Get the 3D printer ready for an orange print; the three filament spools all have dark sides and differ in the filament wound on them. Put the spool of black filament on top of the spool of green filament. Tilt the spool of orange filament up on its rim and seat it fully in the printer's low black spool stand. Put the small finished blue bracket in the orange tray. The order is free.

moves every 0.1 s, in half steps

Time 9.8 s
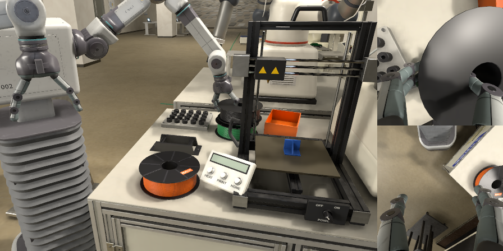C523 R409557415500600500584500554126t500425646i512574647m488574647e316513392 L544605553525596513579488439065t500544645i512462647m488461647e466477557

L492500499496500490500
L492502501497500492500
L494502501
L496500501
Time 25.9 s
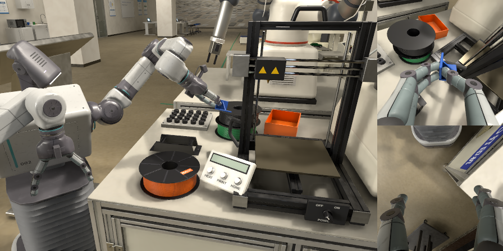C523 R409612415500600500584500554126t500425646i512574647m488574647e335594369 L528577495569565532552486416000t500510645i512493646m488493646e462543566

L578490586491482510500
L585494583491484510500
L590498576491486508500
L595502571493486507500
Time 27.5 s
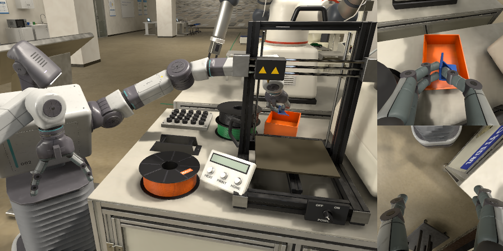C523 R409612415500600500584500554126t500425646i512574647m488574647e335594369 L602601539536569563587500451000t500510645i512493646m488493646e490560537

L531530513510492498500
L516518509506494497500
L503506504
hold
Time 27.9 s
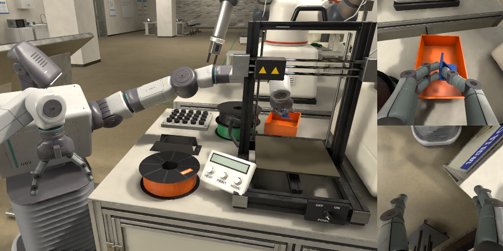C523 R409612415500600500584500554126t500425646i512574647m488574647e335594369 L606605541534567566589500454000t500510645i512493646m488493646e494566528

hold
L494496501
L496498503t500489495i500508497
L497502505t500490496m500508497
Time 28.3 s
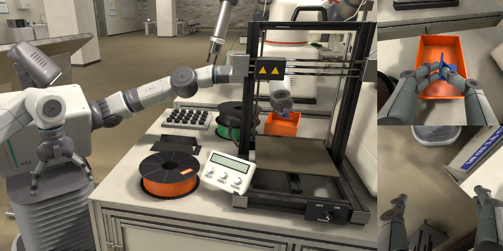C523 R409612415500600500584500554126t500425646i512574647m488574647e335594369 L606605541534567566589500454000t500510645i512493646m488493646e494566528

L497508509t500491496i500507497
L501516516m500507497
L504524522i500506498
L504532526t500491496
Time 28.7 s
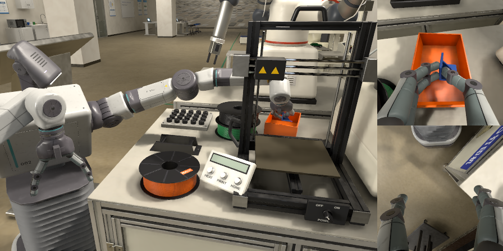C523 R409612415500600500584500554126t500425646i512574647m488574647e335594369 L608610545534567566589500454000t500510645i512492646m488493646e495569528

L504534526
L504532524
L501528518
L498522513
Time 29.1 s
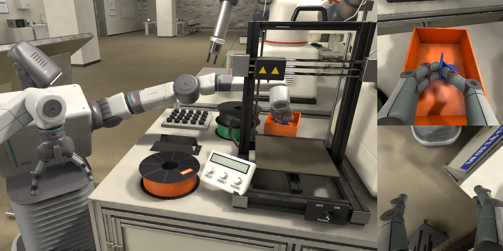C523 R409612415500600500584500554126t500425646i512574647m488574647e335594369 L610618549534567566589500454000t500510645i512492646m488493646e497573528

L497518509t500492496
L495514505
L494512503
L495508505
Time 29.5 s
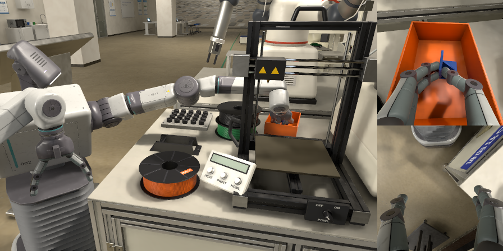C523 R409612415500600500584500554126t500425646i512574647m488574647e335594369 L610622550534566566589500454000t500510644i512492646m488492647e497575528

L495504505t500495498i500504498m500504498
Lt500499500i500501500m500501500
L494498501t500501500i500499500m500499500
Lt500502500i500498500
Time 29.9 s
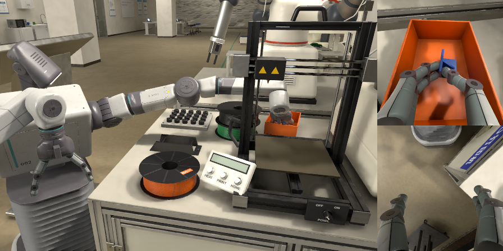C523 R409612415500600500584500554126t500425646i512574647m488574647e335594369 L611623550534567566589500454003t500511645i512491647m488490647e497576528

Lt500502500i500498500m500498499
Lt500502500i500497500
Lt500506500i500493500m500493500
hold
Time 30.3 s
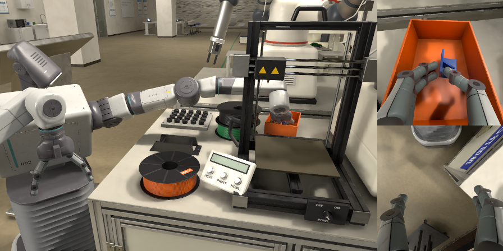C523 R409612415500600500584500554126t500425646i512574647m488574647e335594369 L611623550534567566589500454012t500515645i512487646m488486647e497576528

Li500495500
hold
hold
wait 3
L490494500
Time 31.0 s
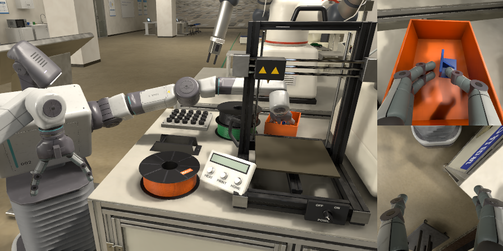C523 R409612415500600500584500554126t500425646i512574647m488574647e335594369 L611623550534567566589500454018t500518645i512483646m488483647e497576528

L488494500
hold
hold
hold
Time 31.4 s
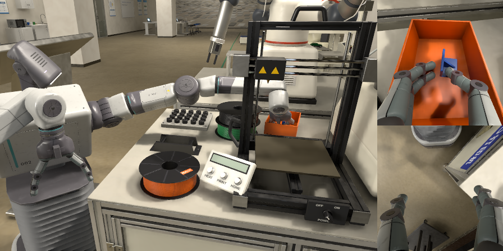C523 R409612415500600500584500554126t500425646i512574647m488574647e335594369 L610622550534567566589500454018t500518645i512483646m488483647e497575529

R507498503502494498500t500504500i500496500m500496500e502496502 L491490495t500502500i500498500m500498499
R517496507503486495500t500509500i500491500m500491500e504488501 L488482490
R532494511505474493500t500512500i500489500m500489500e509474505 L482470481m500498500
R547496514507462491500t500510500i500489500m500489500e511464506 L477460471
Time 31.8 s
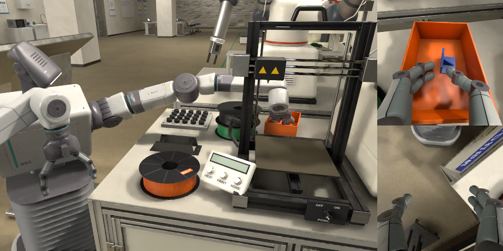C523 R415612417503600503575496566110t500436646i512563647m488563647e336591369 L608619546534567566589500454021t500520645i512482646m488481646e496572530

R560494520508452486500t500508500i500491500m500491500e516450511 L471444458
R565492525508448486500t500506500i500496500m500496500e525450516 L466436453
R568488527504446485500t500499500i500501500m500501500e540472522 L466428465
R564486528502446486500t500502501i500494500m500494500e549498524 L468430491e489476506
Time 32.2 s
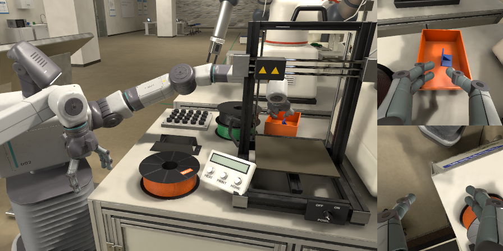C523 R430611422510599510543487589101t500441646i512558647m488558647e342581373 L602605538535566566589500454022t500520645i512481646m488481647e493563531

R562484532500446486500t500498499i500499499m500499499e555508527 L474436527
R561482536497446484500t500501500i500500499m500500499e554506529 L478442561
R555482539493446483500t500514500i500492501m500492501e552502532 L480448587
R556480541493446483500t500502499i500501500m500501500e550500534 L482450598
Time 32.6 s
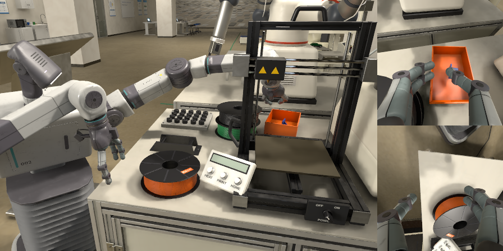C523 R443608429515598513506486599094t500444646i512555647m488555647e353581379 L599594550535567566589500454022t500520645i512481646m488481647e488559541

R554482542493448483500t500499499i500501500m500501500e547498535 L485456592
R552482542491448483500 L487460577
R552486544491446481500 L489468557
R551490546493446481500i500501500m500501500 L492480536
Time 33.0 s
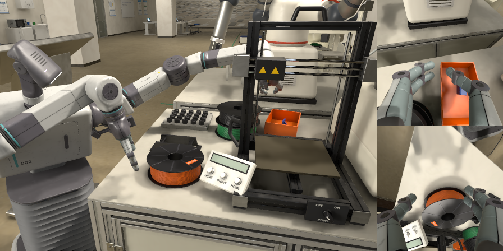C523 R457604440522596515460495592095t500444645i512555647m488555647e363581387 L597586568534567566589500454022t500520645i512481646m488481647e485558550

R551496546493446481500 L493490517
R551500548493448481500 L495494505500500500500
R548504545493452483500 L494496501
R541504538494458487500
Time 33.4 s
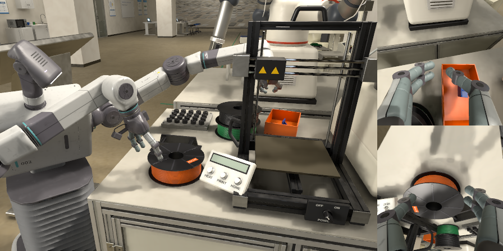C523 R468605450528594519429506570095t500443645i512556647m488556647e371582395 L597586569534567566589500454022t500520645i512481646m488481647e485558550

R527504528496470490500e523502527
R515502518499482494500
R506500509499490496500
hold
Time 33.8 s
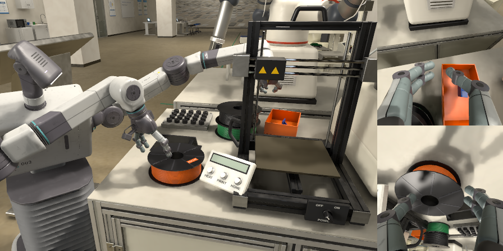C523 R472606454528593522421510560095t500443645i512556647m488556647e374583399 L597586569534567566589500454022t500520645i512481646m488481647e484558550

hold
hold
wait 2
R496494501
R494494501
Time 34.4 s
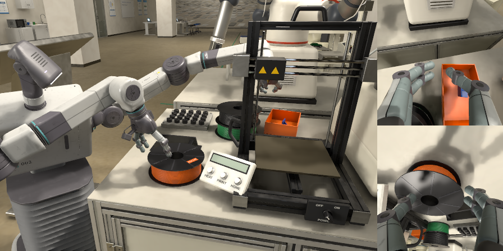C523 R472606454528593522421510560095t500443645i512556647m488556647e374583399 L597586569534567566589500454022t500520645i512481646m488481647e485558550

hold
hold
hold
R490492502503496495500
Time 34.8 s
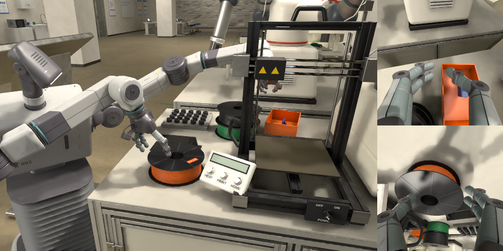C523 R471606454529593522421510560095t500443645i512556647m488556647e374583399 L597586569534567566589500454022t500520645i512481646m488481647e485558550

R485488509505492491500
R485488521506484487500
R492492536507476485500
R505498544506472487500
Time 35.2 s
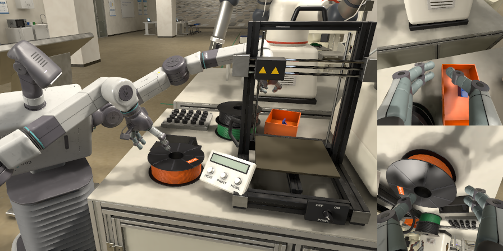C523 R470604459534589531414516549095t500443645i512556647m488556647e372586395 L597586569534567566589500454022t500520645i512481646m488481647e485558550

R518502548502474489500
R521504539497482494500
R517504526496490499500
R508500511498496500500
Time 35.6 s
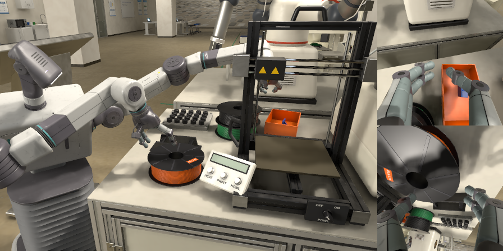C523 R474606467533588534409519538095t500443645i512556647m488556647e376587401 L597586569534567566589500454022t500520645i512481646m488481647e485558550

hold
hold
hold
R498504500
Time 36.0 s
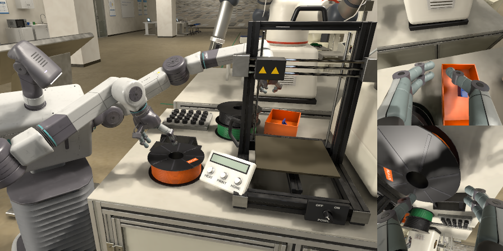C523 R475606467533588534409519538095t500443645i512556647m488556647e377587402 L597586569534567566589500454022t500520645i512481646m488481647e484558550

R498512500498500502500
R498522500499500504500
R498532502499500506500e505508507
R500542500499500508500e508510509
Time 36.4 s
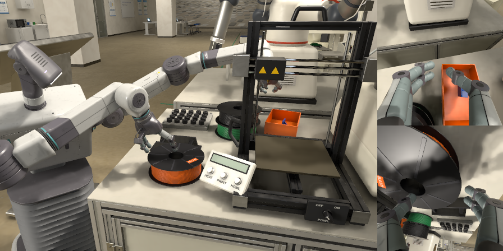C523 R475612467529590533409516537095t500443645i512556647m488556647e377589402 L597586569534567566589500454022t500520645i512481646m488481647e485558550

R500544500499500508500t500503500i500498500m500498500
R498542500499500506500t500509500i500492500m500492500
R498534500499500504500t500512500i500489500m500489500
R496522503i500488500m500488500
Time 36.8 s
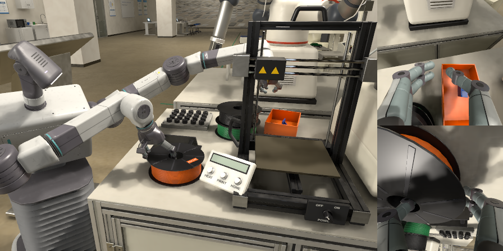C523 R475621467525591533408512537081t500451645i512549647m488549647e378592403 L597586569534567566589500454022t500520645i512481646m488481647e485558550

R496514503498500502500t500506500i500495500m500495500
Rt500504500i500502500m500495500
Rt500495500i500498500m500498500
Rt500503500i500490499m500491499
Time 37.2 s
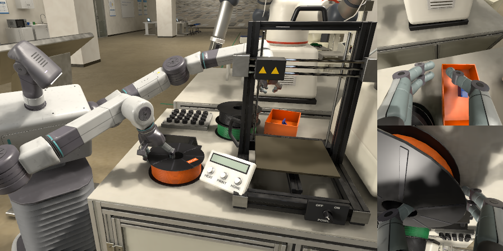C523 R475623467524592532408511537074t500454646i512546647m488544647e378593403 L597586569534567566589500454022t500520645i512481646m488481647e485558550

Rt500512499i500483499m500484499
Rt500524496i500477497m500477497
Rt500524496i500478497m500479497
Rt500530493i500473495m500474495
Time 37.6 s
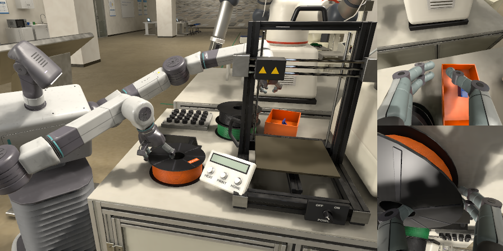C523 R475623467524592532408511538066t500457645i512541646m488539647e378593403 L597586569534567566589500454022t500520645i512481646m488481647e485558550

Rt500530493m500473495
hold
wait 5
R496486503
R496478503502502498500
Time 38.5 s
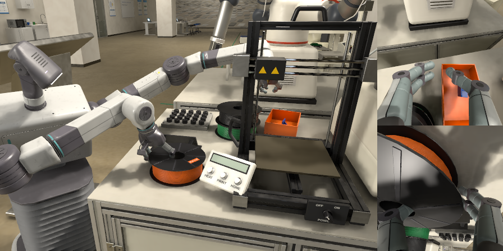C523 R475622467523592532408510538066t500457645i512541647m488539647e378593404 L597586569534567566589500454022t500520645i512481646m488481647e484558550

R494462503506504497500
R492450501512508498500
R488444502520516497500
R487442504526522498500e486506480
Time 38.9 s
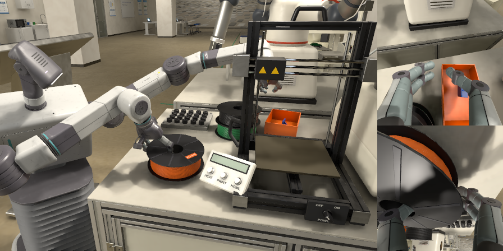C523 R474615468525588540411505545066t500457645i512541647m488539647e377592402 L597586569534567566589500454022t500520645i512481646m488481647e484558550

R487444508530524499500e486510480
R490450512533524501500e487518482
R493456515535524504500e492524487
R495454519536526506500e494522491
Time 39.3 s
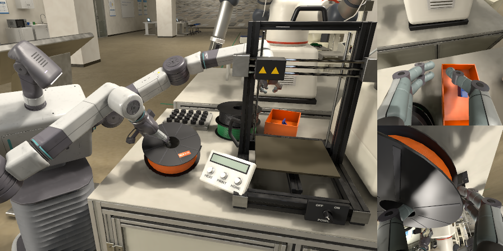C523 R473604471532575558423485562066t500457645i512541647m488539647e374596398 L597586569534567566589500454022t500520645i512481646m488481647e484558550

R497454521534526508500e497518496
R498452523532524509500e498516500
R500452524532522511500e501516504
R502454526535522512500e503516506
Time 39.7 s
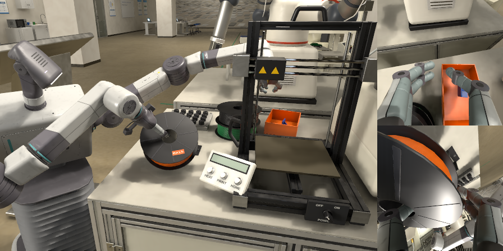C523 R474594477537561570438460567066t500457645i512540647m488539647e374600397 L597586569534567566589500454022t500520645i512481646m488481647e484558550

R504456526535522512500e503514506
R504454526535522512500
R505456528533520515500
R507456527533520515500e503498504
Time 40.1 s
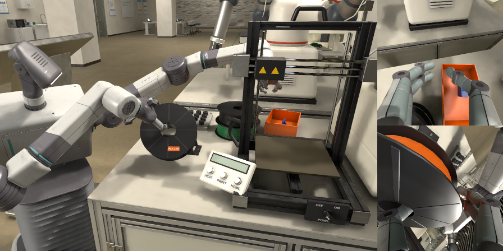C523 R476586483542545579456434561066t500456645i512539647m488538647e374603398 L597586569534567566589500454022t500520645i512481646m488481647e484558550

R509456529533520515500e500484498
R509458529533520517500i500476495m500476495e502490502
R510462533534520519500e508502511
R512464532533518517500e511508514
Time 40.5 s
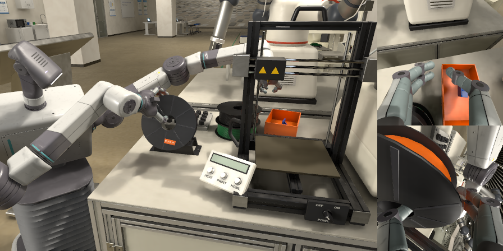C523 R479578490549530582476415546066t500456645i512539647m488537647e375602399 L597586569534567566589500454022t500520645i512481646m488481647e484558550

R514468536533516517500e511500514
R519476539536516520500e508482511
R521482539534516521500e508482513
R521490539532514519500e514496520
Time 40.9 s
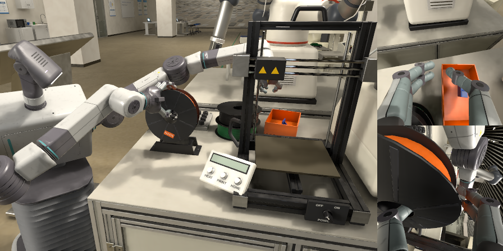C523 R484574498555517582495403523066t500455645i512538647m488537647e376599401 L597586569534567566589500454022t500520645i512481646m488481647e484558550

R516500534525510514500e514510520
R512506524520508511500e511512516
R504506513511506506500e506510511
R499504506505502503500e503508508
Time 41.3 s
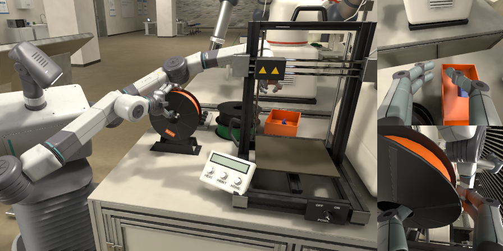C523 R488576503558511581503401511066t500455645i512538647m488537647e378601403 L597586569534567566589500454022t500520645i512481646m488481647e484558550

R494500503e503506506
hold
hold
R496492501
hold
